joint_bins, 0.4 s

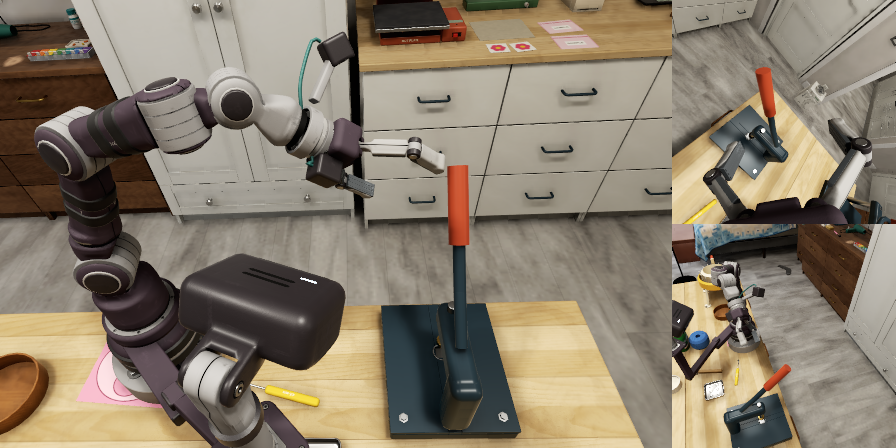R joints 37 11 -31 68 -43 44 -41, 260 -266 1235, 65 -44 -62, 13 -74 66, 91. Camera -12 -469 1517, 46 53 -71, 71 -70 -6

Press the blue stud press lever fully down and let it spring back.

done
